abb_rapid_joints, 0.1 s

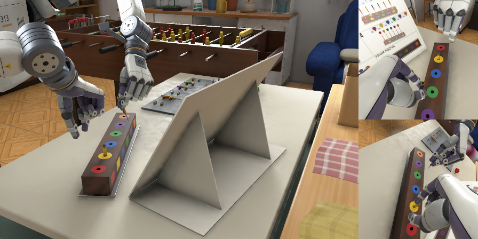R joints 76 87 -75 120 117 -65 -48, 398 -302 134, 0 0 -100, 25 97 0, 10, tips 15 29 124, 15 64 125, 6 43 74, -10 40 66, -22 39 60. L joints 118 9 -131 99 -14 15 162, 455 -126 126, -36 -26 -90, -56 83 -1, 0, tips 15 -38 125, 16 -55 126, 7 -44 66, -10 -42 59, -21 -41 54. Torso joints 585. Base. Camera 651 -969 448, -5 92 -40, 100 5 0
T_ROB_R: MoveAbsJ [76.3,86.9,-75.1,119.9,116.7,-65.1,-48.3], vmax, fine, tool0;
T_ROB_R: g_MoveTo 9.6;
T_ROB_R: Set_thumb [15.2,29.3,124.2];
T_ROB_R: Set_index [15.4,64.5,125.4];
T_ROB_R: Set_middle [6.1,43.4,74.1];
T_ROB_R: Set_ring [-10.0,40.5,66.2];
T_ROB_R: Set_little [-21.5,38.8,59.9];
T_ROB_L: MoveAbsJ [118.4,8.6,-130.9,99.2,-14.4,14.7,161.8], vmax, fine, tool0;
T_ROB_L: g_MoveTo 0.0;
T_ROB_L: Set_thumb [15.3,-37.6,124.9];
T_ROB_L: Set_index [16.4,-55.2,126.3];
T_ROB_L: Set_middle [6.7,-43.7,66.1];
T_ROB_L: Set_ring [-9.6,-41.6,58.9];
T_ROB_L: Set_little [-21.2,-40.8,53.7];
Set_torso [584.9];
Set_base [0.0,0.0,0.0];

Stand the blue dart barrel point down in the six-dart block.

T_ROB_R: MoveAbsJ [76.3,87.0,-75.1,119.9,116.8,-65.2,-48.4], vmax, fine, tool0;
T_ROB_R: g_MoveTo 9.4;
T_ROB_R: Set_thumb [15.2,29.1,124.2];
T_ROB_R: Set_index [15.4,64.4,125.0];
T_ROB_R: Set_middle [6.0,43.4,73.6];
T_ROB_R: Set_ring [-10.1,40.8,65.8];
T_ROB_R: Set_little [-21.1,38.8,60.2];
T_ROB_L: MoveAbsJ [114.8,7.0,-129.4,98.4,-7.4,10.0,162.4], vmax, fine, tool0;
T_ROB_L: Set_thumb [16.8,-46.8,122.0];
T_ROB_L: Set_index [17.9,-46.0,123.4];
T_ROB_L: Set_middle [6.6,-43.7,66.8];
T_ROB_L: Set_ring [-9.7,-41.8,58.6];
T_ROB_L: Set_little [-20.8,-40.8,53.8];
Set_base [0.0,0.1,0.0];
